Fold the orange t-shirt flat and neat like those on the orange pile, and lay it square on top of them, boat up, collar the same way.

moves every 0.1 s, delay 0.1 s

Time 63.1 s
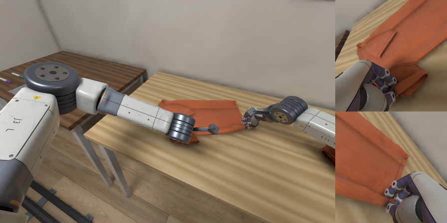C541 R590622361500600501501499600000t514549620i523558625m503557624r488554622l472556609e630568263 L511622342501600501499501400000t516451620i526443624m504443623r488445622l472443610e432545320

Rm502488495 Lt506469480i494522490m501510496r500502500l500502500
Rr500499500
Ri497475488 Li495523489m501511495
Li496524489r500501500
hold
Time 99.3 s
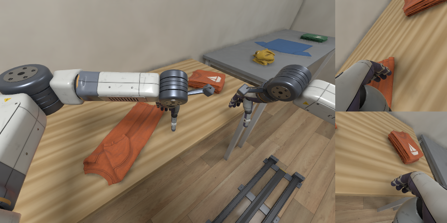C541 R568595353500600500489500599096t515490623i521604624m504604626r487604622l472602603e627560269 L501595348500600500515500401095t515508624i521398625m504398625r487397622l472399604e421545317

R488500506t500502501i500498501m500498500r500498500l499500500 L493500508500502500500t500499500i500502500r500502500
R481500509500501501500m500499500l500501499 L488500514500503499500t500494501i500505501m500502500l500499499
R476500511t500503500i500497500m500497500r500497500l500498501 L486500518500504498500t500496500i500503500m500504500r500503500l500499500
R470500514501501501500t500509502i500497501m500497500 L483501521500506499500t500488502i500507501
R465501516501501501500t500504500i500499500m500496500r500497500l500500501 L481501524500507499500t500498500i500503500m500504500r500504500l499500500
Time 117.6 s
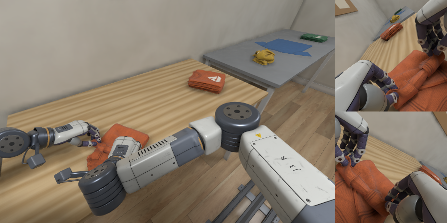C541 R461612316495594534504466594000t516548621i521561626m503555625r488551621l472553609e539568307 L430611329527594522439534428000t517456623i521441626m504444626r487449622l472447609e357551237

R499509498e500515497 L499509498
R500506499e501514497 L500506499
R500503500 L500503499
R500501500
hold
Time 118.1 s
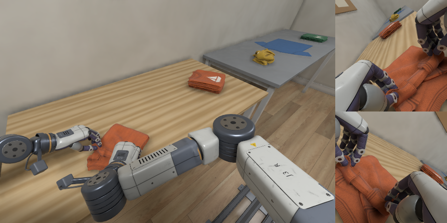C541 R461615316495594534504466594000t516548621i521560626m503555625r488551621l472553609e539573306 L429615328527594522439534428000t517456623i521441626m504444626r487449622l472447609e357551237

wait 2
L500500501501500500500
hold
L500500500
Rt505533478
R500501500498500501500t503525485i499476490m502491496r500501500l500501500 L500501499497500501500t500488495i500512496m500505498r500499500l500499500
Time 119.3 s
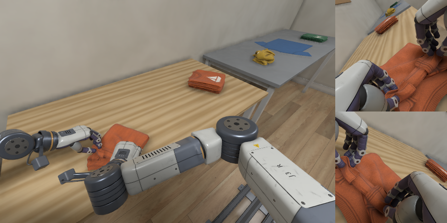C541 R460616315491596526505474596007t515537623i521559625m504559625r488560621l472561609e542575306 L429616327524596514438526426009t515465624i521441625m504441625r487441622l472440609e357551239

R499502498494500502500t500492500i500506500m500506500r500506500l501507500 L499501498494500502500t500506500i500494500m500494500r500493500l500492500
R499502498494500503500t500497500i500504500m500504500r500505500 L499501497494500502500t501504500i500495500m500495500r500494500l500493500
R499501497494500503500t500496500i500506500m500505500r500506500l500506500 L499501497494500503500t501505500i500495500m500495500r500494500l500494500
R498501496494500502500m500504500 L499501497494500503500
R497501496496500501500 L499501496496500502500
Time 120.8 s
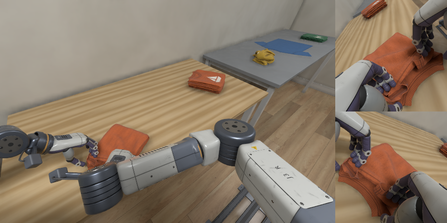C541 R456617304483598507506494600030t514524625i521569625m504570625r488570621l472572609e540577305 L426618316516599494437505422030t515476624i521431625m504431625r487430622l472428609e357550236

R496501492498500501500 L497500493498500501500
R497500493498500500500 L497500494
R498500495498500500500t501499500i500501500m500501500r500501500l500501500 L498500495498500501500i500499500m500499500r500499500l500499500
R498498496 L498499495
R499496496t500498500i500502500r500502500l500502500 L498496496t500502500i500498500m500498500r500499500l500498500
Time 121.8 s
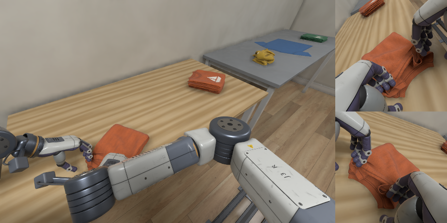C541 R454613299483598504507497600035t515522625i521572625m504572625r488572622l472574609e536573306 L424613311514599491437502422035t515478624i521429625m504428625r487427622l472426609e358547230

R500492500m500501500e499486503 L500492501t500501500
R500494500 L500495501
hold
R500500501
hold
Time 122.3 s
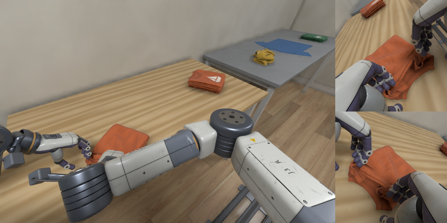C541 R453610299483598504506497600036t515521625i521572625m504573625r488573622l472575609e536569307 L424610311514599491437502422036t515479624i521428625m504428625r487427622l472426609e358547230

hold
hold
R501498502501500501500 L501498502500500499500
R502496505t500501500i500499500m500499500r500499500l500499500 L502496505500500498500t500499500i500499500r500501500
R502494509500500502500e507489503 L504494508499500498500t500495499i500501500m500502499
R503493512500500503500t500502500i499500500l500498500e511481505 L505492511498500498500t500499500m500501500l500501500
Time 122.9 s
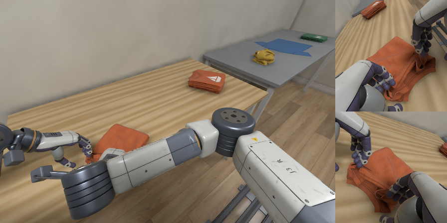C541 R454609301481598504506497600035t515522625i521571625m504572625r488572622l472574609e538567307 L425609313516598491437503422035t515477624i521428625m504428625r487428622l472426609e358548232

R504492515500500503500t500506499i500498500m500499500r500499500 L507492513498500497500t500493499i500503500m500502500r500501500
R505493516500500503500t500501500i500499500r500499500 L508493515498500497500t500501501l500502500
R505496518500500503500t500505499i500497500m500498500 L508496517498500498500t500494499i500503500m500502500
R505498520500500502500t500499500i501500500m500499500r500499500l500499500 L509499518499500498500t500503500i500500501m500501500r500501500
R505501522t500499500i500499500m500499500 L510501519t500502500
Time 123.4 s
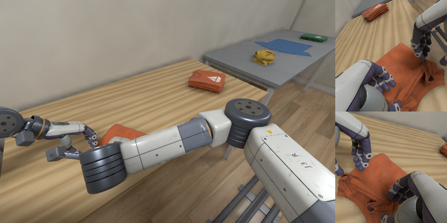C541 R456606310476597504507497600028t515526624i521569625m504570625r488571621l472573609e545562309 L429606321521597487437503422027t515473624i521431625m504431625r487429622l472427609e358552242

R505502522500500501500 L511502520t500503501
R506504521 L511504520
R506504520 L510505518i500501499
R504505514 L507505513
R502505509 L504505508500500500500
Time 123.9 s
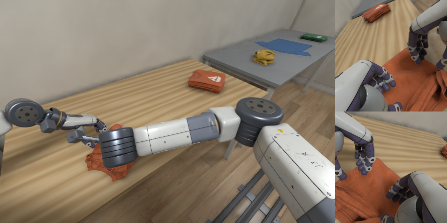C541 R459608321475597504507497600030t515525624i521569625m504570625r488570621l472572609e551562309 L434608331521597487437503422030t515476624i521431625m504431625r487429622l472427609e359556253

R502506505 L503506504
R501507503 L501507503
R501508502 L501508502
R500507501 L501508501
R500506500 L500506501
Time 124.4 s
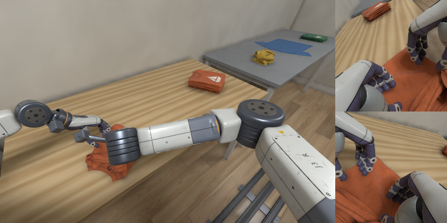C541 R460612323475597505507497600030t515525624i521569625m504570625r488570621l472572609e552564309 L435612332521597487437503422030t515476624i521431625m504431625r487429622l472427609e360557256

R500505500 L500504501
hold
hold
hold
R500500500 L500500499
R500502500 L500502499
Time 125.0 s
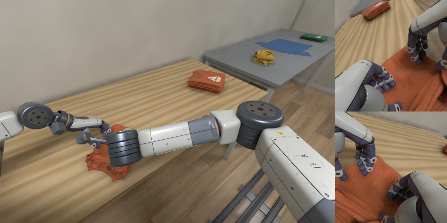C541 R460613323475597504507497600030t515525624i521569625m504570625r488570621l472572609e552565309 L435613333521597487437503422030t515476624i521431625m504431625r487429622l472427609e360557256

R500504500 L500504500
R500505500 L500505500
R500505501 L500506500
R500505501 L500506500
R500506500 L500506500
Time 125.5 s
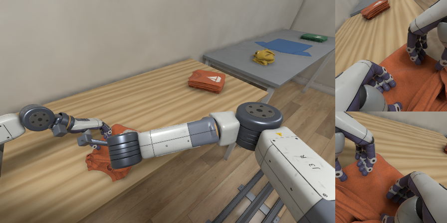C541 R460615323475597504507497600030t515525624i521569625m504570625r488570621l472572609e552566309 L435616332521597487437503422030t515476624i521431625m504431625r487429622l472427609e360558256

R500506500 L500506501
R500506500e500507499 L500506501
R500506500e500511498 L500506500499500501500
R500505500e501512498 L500505499
R500504500e499513497 L500505500
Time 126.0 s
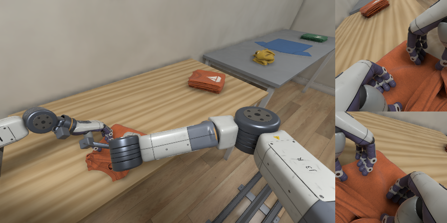C541 R460618323475597505507497600030t515525624i521569625m504570625r488570621l472572609e552570308 L435618333520597486437502422030t515476624i521431625m504431625r487430622l472427609e360559257

R500504500e500513497 L500504500
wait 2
Lr500501499
Rm500499500
R500501500499501500500 L499501500m500499500
Rr500499500 L500501500500499500500
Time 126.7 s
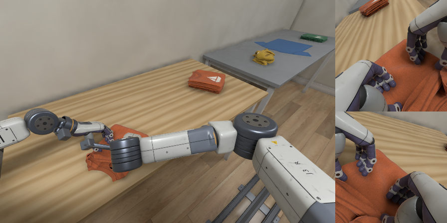C541 R460619323475597504507497600030t515524624i521569625m504569625r488570621l472572609e552573308 L435619333520597486437502422030t515476624i521431625m504431625r487430621l472427609e360559257

L500501500
Rt501499500 L500502500
Lr500500501
Rt500497501i500502500m500502500r499502500l500501500 Lt500502500i500498501m500498501r500498501l500499500
R499501500t500496501i500503500m500503500r499503500l500502500 L499501499t500503500m500497501r500497501l500498500
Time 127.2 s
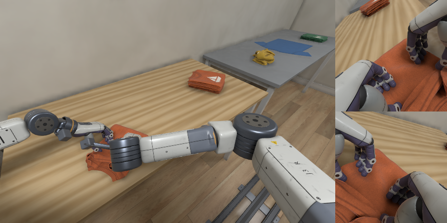C541 R460619323476597504508498600031t515524624i521569625m504570625r488570621l472572609e552573308 L435620333520597487438502422031t515476624i521431625m504430625r487430622l472427609e360559257

R499501499t500497501i500502500 Li500499500m500498501r500498500l500499500
R499501498t500494500i500504500m500505500r500505501l500504500 L499501498t500506500i500496500m500494501r500495500l500497500
R500501497499501500500t500497500i500501500m500503501r500503501l500501500 L498501498t500503500i500499500m500497500r500498500l501500500
R500501497t500492500i500505500m500508501r500507500l500504500 L498502498499499500500t500508500i500495500m500492500r500492500l500495500
R499501497t500495500i500501500m500505501r500504500l501501500 L498502498t500504500i500499500m500496500r500496500l500499500
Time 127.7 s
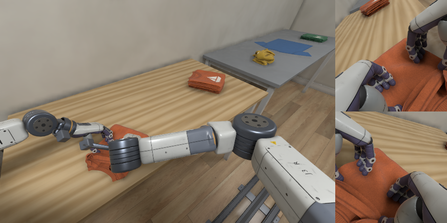C541 R459619322476597503509499600040t515519625i521574625m504575625r487576622l472576609e552573308 L434620332521597487438502421040t515481624i521427626m504426625r488425622l473425610e360558256

R499501497t500490499i500505500m500509500r501508499l501506500 L498501497t500509500i500494500m500491500r500491499l500494500
R499501498500501500500t500494499i500501500m500505500r501504500l500502500 L498501497t500505500i500498500m500494500r500495500l500498500
R499501498t499490499i500506500m500509499r501508500l500506500 L499502498499499500500t500510500i500494500m500490500r500491499l500494500
R500501498t499494500i500503500m500506500r500505500l500503500 L499501498t500506500i500498500m500494500r500495500l500498500
R500501498499500500500t499492500i500506500m501509500r500508499l500505500 L499501498t500509499i500494500m500490500r500491500l500494500
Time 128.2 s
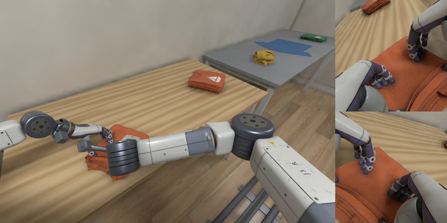C541 R459620320476597504509498600059t515508624i521580625m504584625r488585622l472583609e551574308 L434620330521597486439502421058t515491624i521420626m504417625r488415621l472418610e360558255

R500501498499501500500i500504500l500504500 L499501498t500506499i500496500r500494500
R499501498t500494500i500506500m500508500r500507499l500504500 L498501498t500507499i500494500m500491500r500492500l501496500
R499501498t500495500l500503500 L498501498500499500500i500495500m500492500r500494500l500496499
R499501498t500495500i500505500m500506500r499505500l500504499 L499502498t500504500i500496500m500493500r499494500l501498500
R499501498499501500500t500496500i500504500m500506500r499504501l500504499 L499501498499499501500i500496500m499494500r499495500l500496499
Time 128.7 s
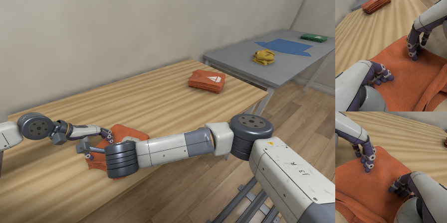C541 R459620319476597503510499599074t515501624i521587625m504592625r488593620l472589609e550574308 L433620329521597487440502420074t515499623i521412626m504407625r488406621l472411609e359557253

R499501498t500496500i500504500l500504499 L499501498t500500501i500497500l500497499
R500501498t500500501i500504500m500505500r500503500l500504498 L499501498i500496500m499496500r499497500l500496498
R500501498t500502500i500504500m500504500l500503499 L499502498t500500501i500497500m500496500r500497500l500496498
R499501498t500501500i500505500m500505500r500504500l500505498 L498502498499499500500t500501500i500497499
R499501498500501500500t500499500 L498501498t500503500i500496500m500496500r500497500l499493497
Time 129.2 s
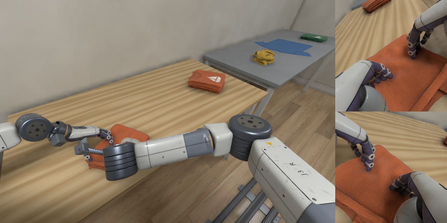C541 R459620318476597503511500599081t515499624i521593625m504597625r488598621l473593608e549574308 L432620328520597486441501420079t515499625i521408626m504402625r487402621l473409609e359557252

R499501497 L498501498i500497500r500499500l499494498
R499501497499501500500t500497500i500503500m499504500r499502500l500503499 L499502497t500505500i500496500m500496500r499497500l499493497
R499501498l500502499 L499502497499499500500t500503500i500499500m500498501r499499501l499495498
R499501498t500496500i500504500m499505500r499503500l500504498 L498501498t500505500i500496500m500496501r499496501l500495498
R499502498t500498500i500502500m500502500r500501501l500502499 L498501498t500502500i500498500m500498501r500499501l500498499
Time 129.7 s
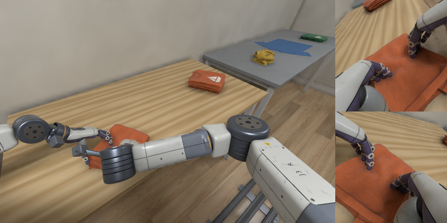C541 R458620316476597503513500599089t515496624i521598625m504602625r487602621l472597606e548574307 L431620327521597486442501419089t515504624i521403625m504398625r487397621l472402606e359556250

R500501497499501501500t500496500i500504500m500505500r500504501l500504498 L499502497499500501500t500505500i500495500m499495500r500497500l500497498
R500501498t500498500i500502500m500502500r500501501 L499502497t500502500i500497500m499498500r500499500
R499501498t500495499i500504499m500505500r500504500l499504498 L498502498499499500500t500504499i500495499m499495500r500496500l499495497
R499501498 L498502498
R499502498l500502499 L499502498m500498500
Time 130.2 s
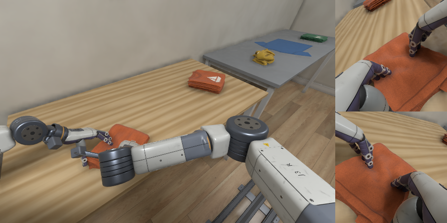C541 R458620315475597503514501599096t515490624i521604625m504608625r487609621l472603603e547575307 L430620325521597486443501418096t515510624i521395625m504391625r488391621l472400605e358555249

R500502499499501500500m500501501 Lr499501500
R500501500m500500501r500499500 Lm500501500
Rm499498501r500498500 Lm500502500r500503500
Rr500497500 Lm500502500
Rm499497500r500497501 Lm500503500r500503501
Rm499497500r500497501 Lr500503501
Rm499496500r500497501 Lm500503501
Rr500497500 Lm500503501r500503501
Rm500496501 Lm500504501
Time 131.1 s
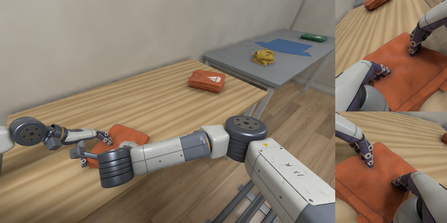C541 R458620314475597503514501599096t515489623i521605624m504606625r488606621l472604603e547575307 L430620325521597486443501418096t515511623i521395624m504394625r488394622l472400604e358555248

Rr500498500
R500500500 L499500499498500501500m499504501
R500498500r499498501 L499498499r499502500
R500495500m499496500 L500495500i500501500m500502500r500501500
R499491500m499497500 L500492500m500501500r500501500
R499487500t500501500m500497500 L500488500
R500485500m500501500r500501500 L500486500
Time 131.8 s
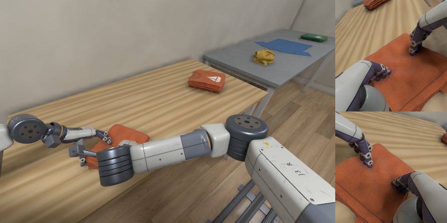C541 R458617314475597502515501599096t515489623i521605624m503603625r487604622l472604603e547573307 L430617325520597485443499418096t515511623i521396625m504396625r487395622l472399604e358554248

R500486501t500502501i500498501m501500500r500500499l500499501 L501486501t500498501i500504501r500507500l500503501
R500489501500499500500 L501488501501500500500t500493502i500507502m500502500
R501491503501499499500t500505501i500496501r501493500l500494503e499488502 L501491502501501500500t500495501i500504501m500505500r500504500l499500500
R502493507501498498500t500515503i500492502m500497500r501496500l500497502e503486503 L502493506502501501500i500502500l499497499
R504495511501498498500t500506500i500496500m500495500r500494500l500497502e505490502 L504494511502502501500t500492501i500504500m500501500r500502500l499498499
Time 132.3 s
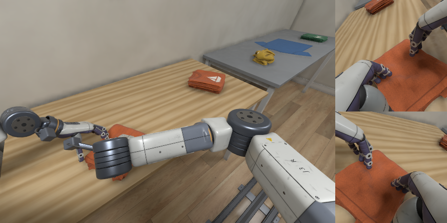C541 R458611315476597503513500599094t515493624i521601626m504603625r487600622l472600605e547567309 L431611326520597486442500418090t515505625i521401626m504399625r488401622l473404607e358554248

R506495516501498498500t500503500i500497500r500496500e508492502 L506494516502502501500t500500499i500501500m500502500r500502500l499500500
R507495519501498498500t500499499i500499499m500495500r500495500l500497501e508495501 L507495520502502501500t500497500i500504500m500505500r500504500l500503501
R508496522501498498500t500502499i500497499m500495500r500495500l500496502 L508496522503502501500t500499499i500503500m500505500r500505500l500501500
R509497523502498498500i500491500m500490500r500495500l500495502 L508497523503502501500t500491500i500509500m500511500l501507503
R509498523502498497500t500504500i500496500m500495500r500495500l500495502 L508498524502502501500t500486501i500505501m500503500r500504500l500502501
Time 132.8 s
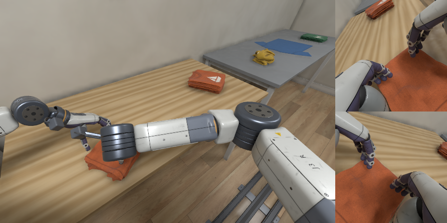C541 R461608323480598504510498600081t515500625i521595626m504596625r488594622l473595607e551565309 L434609334518598489440502420082t515502625i521406626m504404625r488405622l472405607e360557256

R508499522501498497500t500505500i500495500m500495500r500495500 L508498523502502501500t500499500i500500499m500502500r500502500l500505502
R507499520501498498500t500506500i500496500m500495500r500495500l500494501 L507499520502501501500t500498500i500502500m500505500r500505500l500504501
R507499517r500495500 L506500517502501501500t500498499i500508499m500510500r500510500l500505500
R506500515t500505500i500495500m500495500r500495500l500496500 L506501515t500495500i500502500m500502500r500504500l500499500
R505502515501500500500t500505500i500496500m500495500r500495500l500496500 L505502514t501482499i500508500m500503500r500504500l500501499
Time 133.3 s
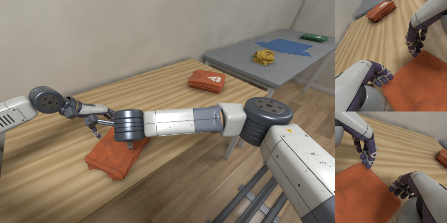C541 R466608335483598505506496600065t515507624i521587626m504586625r488586622l473586609e556562310 L437608346516598492437503422065t515493625i521413626m504414626r488413622l473414610e364561267

R505503514t500505500i500496500m500495500r500495500l500496500 L505502513t500497500i500505500m500505500r500505500l500503499
R505503513t500505500i500495500m500495500r500495500l500496500 L505503513t500497500i500509500m500505500r500505500l500509500
R505504513t500505500i500495500m500495500r500495500l500496500 L505504513t499500500m500505500r500505500
R505505512t500504500i500495500m500495500r500495500l500496500 L505505512t500497500i500505500m500505500r500505500l500502499
R505505511t500504500i500495500m500495500r500495500l500496500 L504506511i500504500m500505500r500505500l500503500
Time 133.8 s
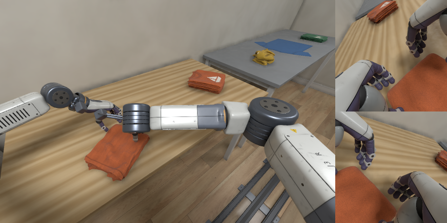C541 R468609343484598506506495600049t515514624i521579626m504578625r488578622l473580609e559562309 L440610354515598492437504422048t515484625i521423626m504420626r488421622l473421610e368564275

R505505511t500504500i500495500m500495500r500495500l500496500 L504506510t500496500i500505500m500505500r500505500l500504500
R503505509t500504500i500495500l500497500 L504505509t500496500m500505500r500504500l500505500
R502505506t500504500i500495500m500497500r500497500l500497500 L503505507t500489498i500507499m500504499r500504500l500504500
R502504504t500504500 L502504505t500498500i500501500m500503500l500501500
R501502503t500504500i500497500m500498500 L501502503t501490498i500506499m500503499l500501500
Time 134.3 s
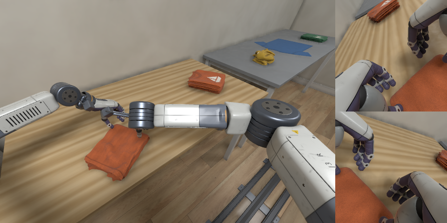C541 R470612348484598506506495600037t515520624i521572626m504572625r488572622l473574609e560563309 L442613358515599492437504423031t515475624i521431625m504428625r488428622l473426609e370566279

Rt501513498i500493499m500496499 L500501501t500503500i500498500m500501500
Rt500501500i500500499m499500500 Lt500502500
Ri500502500
Rm500502500
R500501500
